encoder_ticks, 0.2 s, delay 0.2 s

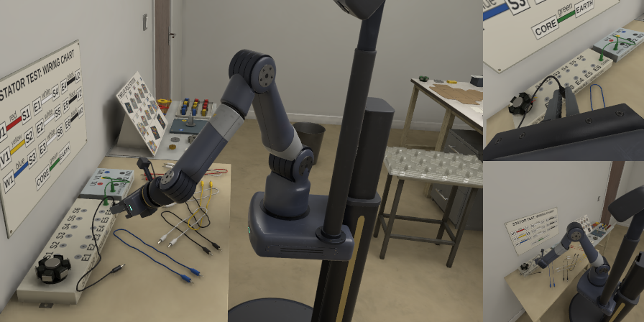R joints -44 40 93 -75 54 121, 544 223 171, 76 -36 -55, -42 -91 1, 10. Torso joints 508. Base. Camera 274 1225 794, -4 -91 -42, -100 2 7
1551,2499,3105,1189,2660,3425,10,508,0,0,2048

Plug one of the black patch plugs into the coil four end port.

1644,2626,3027,1141,2675,3503,0,508,0,0,2048
